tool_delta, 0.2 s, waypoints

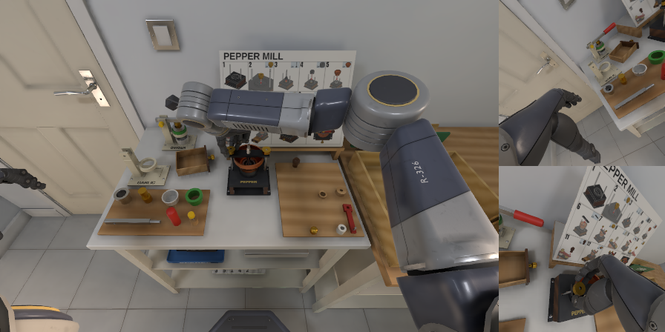R -53 424 439, -1 100 -1, 49 1 87, 25, tips 14 24 125, 24 65 126, 6 64 125, -10 43 56, -22 42 51. L -476 381 218, 0 100 0, 0 0 -100, 96, tips 15 12 123, 21 -106 124, 4 -106 125, -13 -107 122, -28 -104 102. Base. Head 0 49. Camera 578, 0 75 66, 100 0 0

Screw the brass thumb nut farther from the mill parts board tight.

R500499499500499449503t500501500i500504500m500503500r500498504l500499501 L500500500500500500500 B500500500 E501500
